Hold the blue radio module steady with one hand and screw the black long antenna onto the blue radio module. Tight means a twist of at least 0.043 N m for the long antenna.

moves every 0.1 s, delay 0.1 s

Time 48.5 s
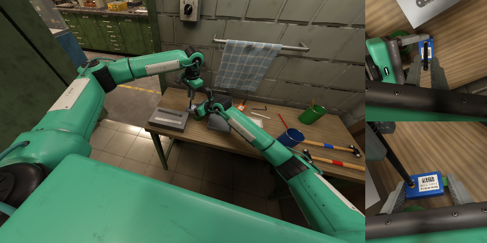C550 R514634389440559554567500575069e605615288 L512612384499600501430499572016e423560354

L500499499500445499500
L500499499500445499500
L500499499500446499500
L500500499501446500500e501499500
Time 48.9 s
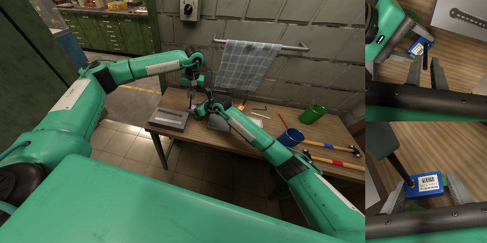C550 R514634389440559554567500575069e605615288 L512612384500600500400500498016e424561354

L500500499501444500500
L501499498500445499500
L500499498500446499500
L500499499501445499500
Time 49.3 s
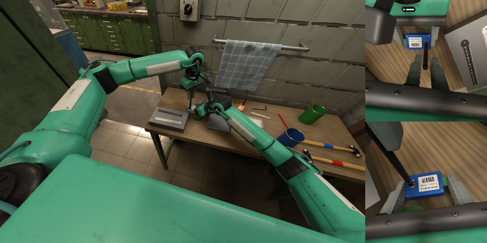C550 R514635389440559554567500575069e605615288 L512612383499600500434500425016e424561354

L500499499501445499500
L500499499500446500500
L500498499500446500500
L500499499501445499500
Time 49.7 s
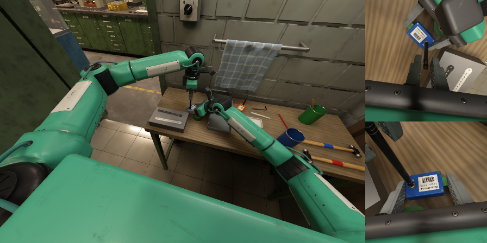C550 R514635389440559554567500575069e605615288 L512612384498600500510500401016e424563354

L500499499501445499500
L500499499500446499500
L500499498500445500500
L500499498500445500500
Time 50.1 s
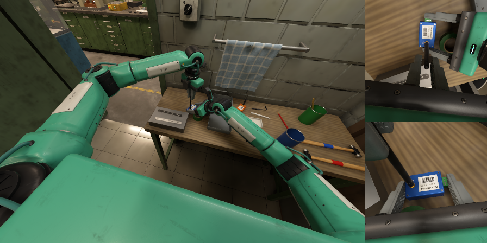C550 R514635389440559554567500575069e605615288 L512612384499600500580500440016e424565354

L500499499501445499500
L500499499501444499500
L500499499500446500500
L501499499500446500500
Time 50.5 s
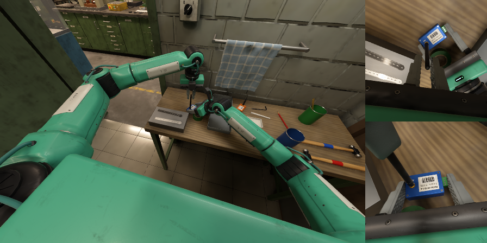C550 R514635389440559554567500575069e605615288 L512612383500600500598500519016e424567354

L501499499500445500500
L500499499500445499500
L499500499501445499500
L499499499501445500500
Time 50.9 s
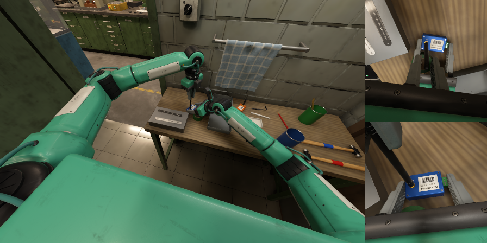C550 R513635389440559554567500575069e605615288 L512612384500600500553500585016e424570353

L500499499500449500500
L501499499500468500500
L500499499500489500500
hold
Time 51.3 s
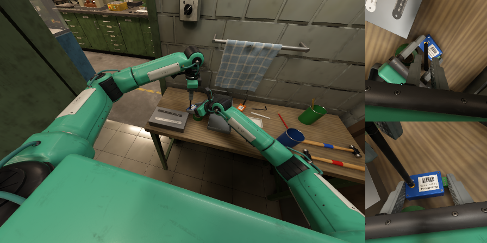C550 R514635389440559554567500575069e605615288 L512612384500600500497500600016e425571353

hold
L500499499500500500484
hold
hold
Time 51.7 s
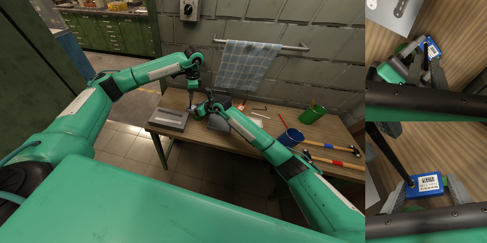C550 R514635389440559554567500575069e605615288 L512612384500600500496500600007e425571353

hold
L500499499500504500500
L500499498500523500500
L500499498500544500500
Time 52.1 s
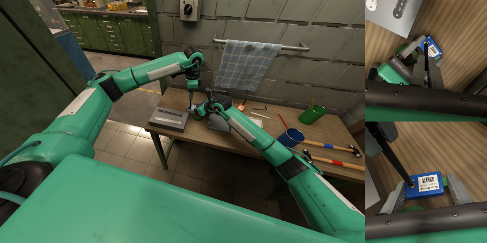C550 R514635389440559554567500575069e605615288 L512612384500600500510500600006e425571353

L500499499500554500500
L501499499500555501500
L500499499500555501500
L500499498500554500500
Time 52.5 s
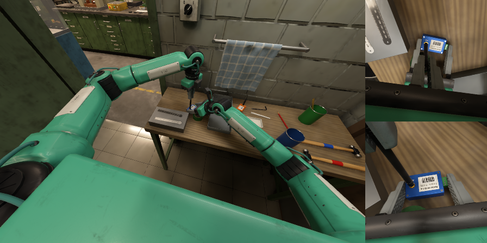C550 R513634389439558554566500575069e605615288 L512612384500600500580501561006e425568354

L500499498500554500500
L500499498500555501500
L500499498500556501500
L500499498500555501500
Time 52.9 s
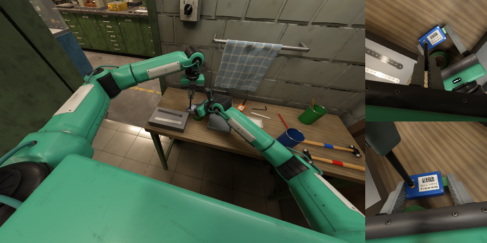C550 R513634389439558554566499575069e605615288 L512612384499600500599501483006e425566354

L499499499500555501500
L499499499500555501500
L499499499500555501500
L499499499500555501500
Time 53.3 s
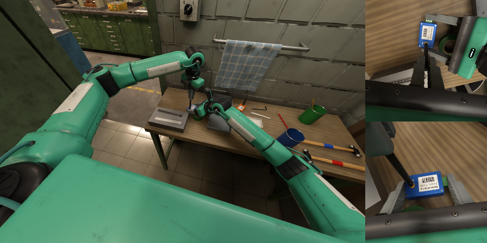C550 R513634389440559554566499575069e605615288 L512612384499600500554500416006e424564354

L499499499500555501500
L499499499500555501500
L499499499500555501500
L499499499500555501500
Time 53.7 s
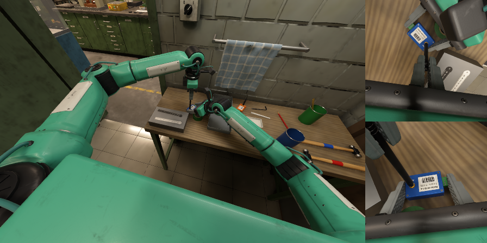C550 R513635389440559554567500575069e605615288 L512612383499600500475500403006e424563354

L499499499500555501500
L499499499500555501500
L499499500501554501500
L499499500501555501500
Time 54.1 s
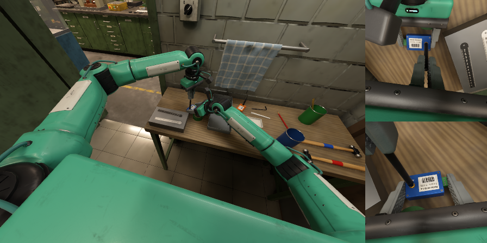C550 R513635390440559554567500575069e605615288 L512612383500600500412500453006e424562354

L500499500500555501500
L500499500500554501500
L500499499501555501500
L500499499501555500500
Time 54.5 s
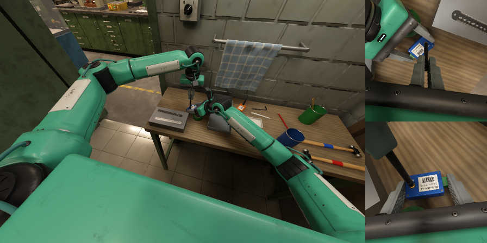C550 R514635390440559554567500574069e605615288 L512612383500600500406500533006e423560354

L500499499500555501500
L500499499500551501500
L500499499501532500500
L500500499501511500500
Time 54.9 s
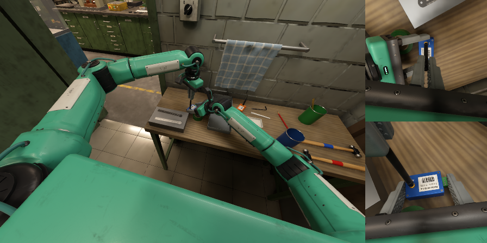C550 R514635389440559554567500575069e605615288 L512612383500600500448500585006e423560354

hold
hold
L500499499500500500515
L500499500500500500510
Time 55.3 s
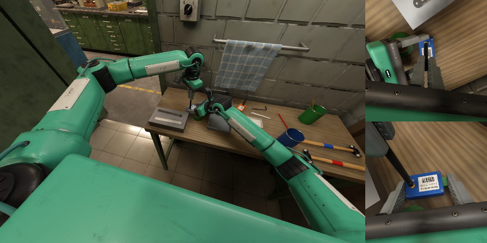C550 R514635389440559554567500575069e605615288 L512612383500600500449500586012e423560354

hold
hold
L500499498501496500500
L500499498501477500500
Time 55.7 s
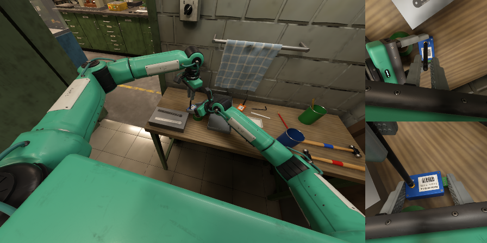C550 R514634389440559554567500575069e605615288 L512612384500600501447499585016e423560354

L500499499500457500500
L500499499500447499500
L500499499500445499500e501501500
L500499499500445499500
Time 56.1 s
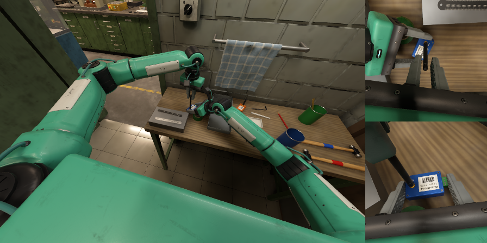C550 R514635389440559554567500575069e605615288 L512612384500600501404499529016e423560354

L500499499500445499500
L500499498500445500500
L500499499501445500500
L501499499501445499500
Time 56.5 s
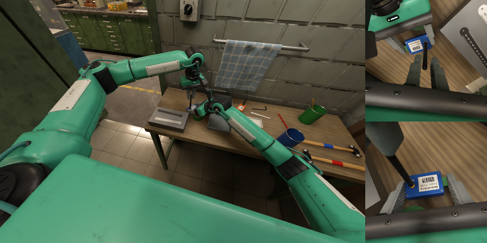C550 R514635389440559554567500575069e605615288 L512612384499600500409499458016e424561354

L500499499500445499500
L500499499500445499500
L500499499501445500500
L500499498501446500500
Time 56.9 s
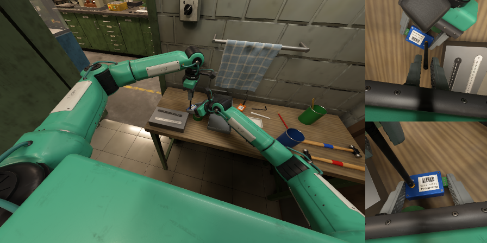C550 R514635389440559554567500575069e605615288 L512612384499600500470500405016e424563354

L500499498500445499500
L500499499500445499500
L500499499500445500500
L500499499501445500500
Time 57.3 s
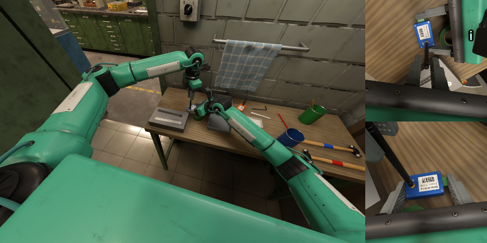C550 R514635389440559554567500575069e605615288 L512612383499600499558500418016e424565354

L500500499501445500500
L500499499501445499500
L500499499501445499500
L500499499500445499500
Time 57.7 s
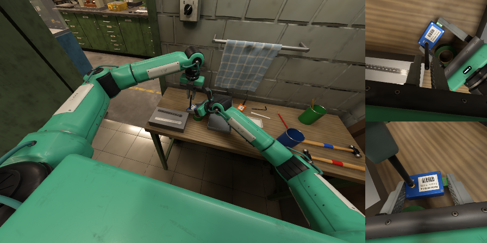C550 R514635389440559554567500575069e605615288 L512612384499600500598500478016e424566354

L501499498500446500500
L500499499500445500500
L500499499500445500500e502502500
L500499499501445499500
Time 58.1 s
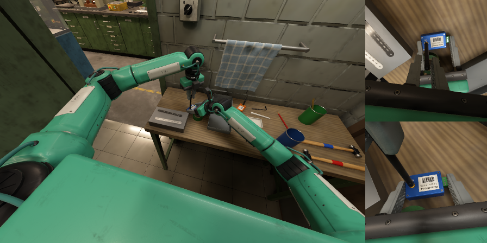C550 R513635389440559554567500575069e605615288 L512612384500600499582501557016e425569354

L500499499501446499500
L500500499500445500500
L500499499500449500500
L500499499500468500500
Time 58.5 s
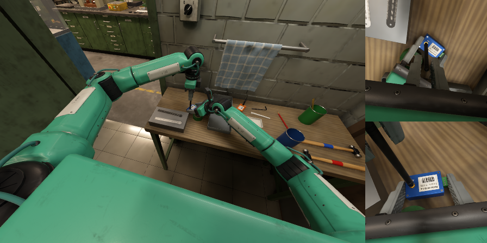C550 R514635389440559554567500575069e605615288 L512612384500600500506500600016e425571353

L500499499500489500500
hold
hold
L500499499500501500484
hold
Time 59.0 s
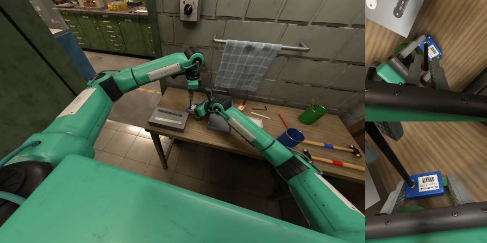C550 R514635389440559554567500575069e605615288 L512612384500600500496500600016e425571353

hold
hold
L500499499500503500500
L500499499500522500500
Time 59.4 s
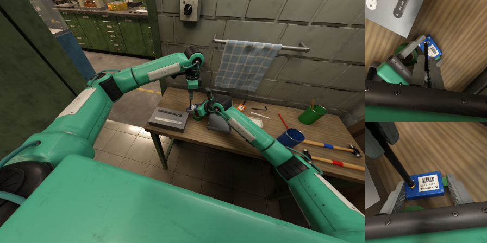C550 R514635389440559554567500575069e605615288 L512612384500600500497500600006e425571353

L500499498500543500500
L500499498500552500500
L500499498500555500500
L500499499500555501500
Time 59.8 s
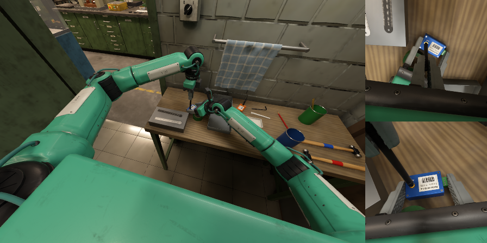C550 R513635389440558554566500575069e605615288 L512613384500600500556500583006e425569354

L500499499500554501500
L500499499500554501500
L499499498500554500500
L499499498500554500500
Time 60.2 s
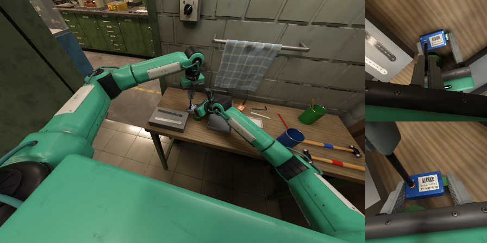C550 R513635389439558554566500575069e605615288 L512613384499600499599501515006e424567354

L500499499500554501500
L500499499500554501500
R501499499 L500499499500554501500
L499499498500554501500
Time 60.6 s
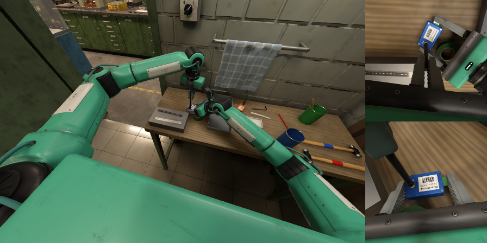C550 R513635389440559554567499575069e605615288 L512613384499600500579500438006e424565354

L499499499500555501500
L499499499500554501500
L499499499500554501500
L499499499500555501500
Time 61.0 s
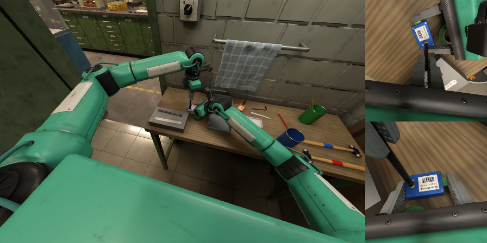C550 R513635389440559554567500575069e605615288 L512613383499600500508500400006e424563354

L499499499500554501500
L499499499500554501500
L499499499500555501500
L499499500500554501500
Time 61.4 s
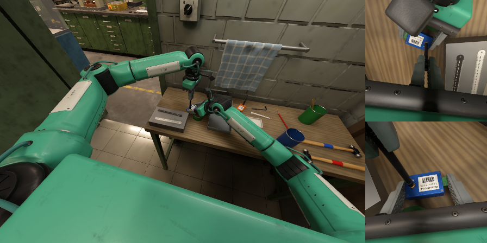C550 R513635389440559554567500575069e605615288 L512613383499600500433500426006e424562354

L500499500501554501500
L500499500501554501500
L500499499501553501500
L500499499500550501500
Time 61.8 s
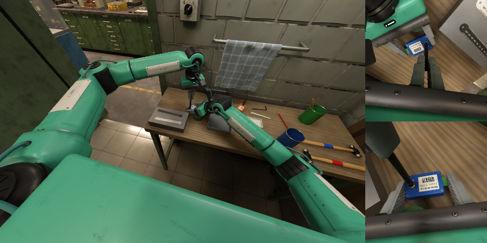C550 R513635390440559554567500574069e605615288 L512613384500600500400500498006e424561354

L500499499500546501500
L500499499500539500500
L500499499501532500500
L500499499501527500500
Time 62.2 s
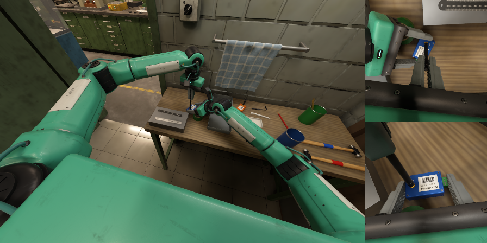C550 R514635389440559554567500574069e605615288 L512613383500600500419500558006e423560354

L500499499500522501500
L500499499500518501500
L500499499500515500500
L500499499500511500500
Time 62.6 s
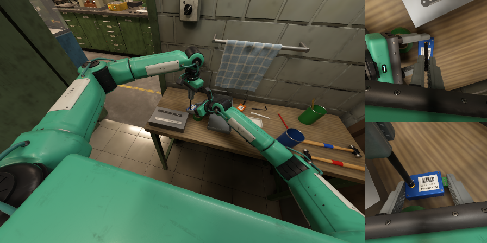C550 R514635389440559554567500574069e605615288 L512613383500600500441500581006e423560354

L500499499500508500500
hold
hold
hold
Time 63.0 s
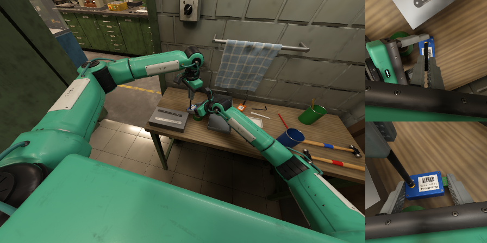C550 R514635389440559554567500574069e605615288 L512613383500600500449500586006e423560354

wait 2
R500499499500500500514 L500499499501501501539
R500499499500500500510
L500499499500500500500
hold
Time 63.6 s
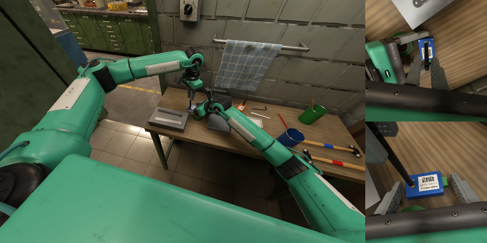C550 R514635389440559554567500574079e605615288 L512613384500600501449499586038e423560354

hold
hold
R502496497 L500494499
R506492493 L500484498
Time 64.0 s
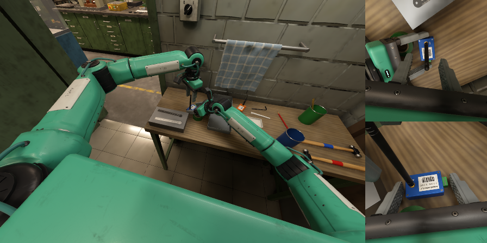C550 R514634389440559554567500574079e605615288 L512613384500600500449500586045e423560354

R511487489 L499471497
R514480486 L498460495501500500500
R515475485 L497457492504500498500
R515473486 L495461488509500495500
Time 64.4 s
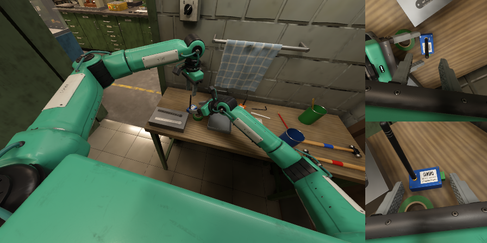C550 R519627384440559554567500574079e612613285 L511597382501600503449498586045e421553354

R512471487 L491468483512500493500
R510470489 L488476479513500493500e469488491
R508471492 L486483475512500494500e471494491
R505475494 L486490475509500495500e474498491
